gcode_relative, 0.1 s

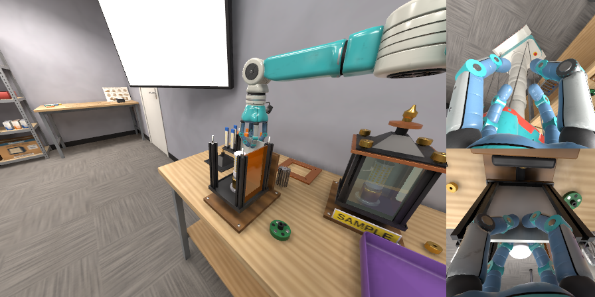R 584 -248 977, -5 3 -100, -96 28 5, 11, tips 0 -12 122, 11 0 122, 0 12 122, -11 0 123. L 271 331 1183, -1 2 -100, 98 17 0, 35, tips 0 24 123, 24 0 123, 0 -25 123, -24 0 123. Base. Head -16 24. Camera 165 -25 1167, 88 -25 -41, -28 -96 0

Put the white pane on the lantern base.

T1 G91 G1 X-0.1 Y0.3 Z3.5 A0.0 B0.0 C0.0 S27.8
T1 M100 (thumb) 0.0 -2.8 0.5
T1 M100 (index) 2.2 0.0 0.0
T1 M100 (middle) 0.0 3.9 0.0
T1 M100 (ring) -3.8 0.0 0.4
T2 G91 G1 X0.0 Y0.0 Z0.0 A0.0 B0.0 C0.0 S35.4
